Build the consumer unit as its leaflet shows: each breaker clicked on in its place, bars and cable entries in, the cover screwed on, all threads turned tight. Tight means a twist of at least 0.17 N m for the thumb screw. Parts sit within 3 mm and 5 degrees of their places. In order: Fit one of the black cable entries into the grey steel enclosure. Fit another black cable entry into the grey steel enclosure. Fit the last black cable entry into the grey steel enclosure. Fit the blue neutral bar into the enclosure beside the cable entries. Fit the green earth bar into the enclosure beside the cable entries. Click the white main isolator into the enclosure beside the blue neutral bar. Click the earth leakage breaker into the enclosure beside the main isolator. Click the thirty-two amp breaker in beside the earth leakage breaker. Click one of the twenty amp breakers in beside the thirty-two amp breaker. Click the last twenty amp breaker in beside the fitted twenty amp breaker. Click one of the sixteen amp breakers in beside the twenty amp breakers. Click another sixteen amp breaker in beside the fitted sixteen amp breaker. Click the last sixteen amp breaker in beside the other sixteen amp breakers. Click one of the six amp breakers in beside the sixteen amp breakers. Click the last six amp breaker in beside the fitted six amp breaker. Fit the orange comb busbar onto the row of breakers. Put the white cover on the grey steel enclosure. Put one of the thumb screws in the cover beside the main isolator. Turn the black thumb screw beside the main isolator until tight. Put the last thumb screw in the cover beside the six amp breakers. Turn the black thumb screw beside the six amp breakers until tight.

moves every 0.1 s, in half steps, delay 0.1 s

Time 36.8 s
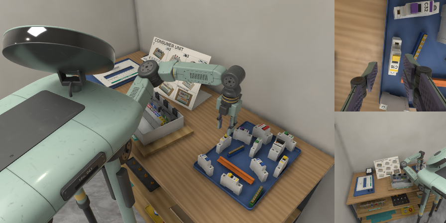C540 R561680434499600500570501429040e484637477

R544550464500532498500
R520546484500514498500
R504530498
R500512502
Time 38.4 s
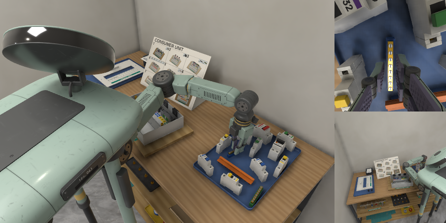C540 R571700426500600500550500413018e495648474

R500500500500500500490
hold
hold
hold
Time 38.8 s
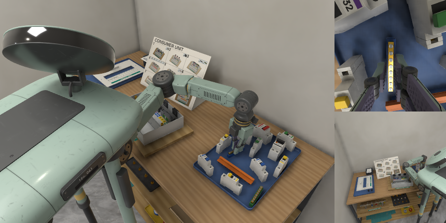C540 R571701426500600500550500413009e495648474

R500500500500500500497
hold
hold
R500484500
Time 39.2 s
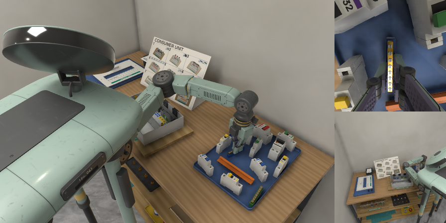C540 R571701426500600500550500413007e495648474

R500464500e502492496
R500434498
R498408502
R478402518500510500500
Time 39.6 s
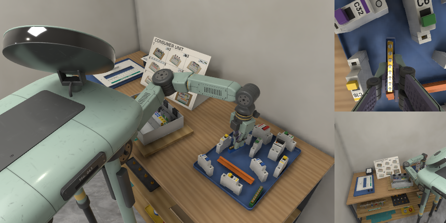C540 R571690426500600500550500413007e495645474

R456418538500522500500
R433452559500532500500
R418484572500538500500
R411498579500542500500e395500543
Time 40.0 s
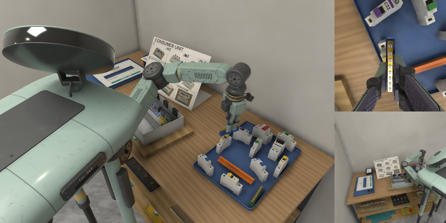C540 R560675436500600500534500406007e486638476

R409500579500544502500e392500537
R409500579500544502500e389494526
R411502577500544502500e389500520
R411500577502544502500e386496510
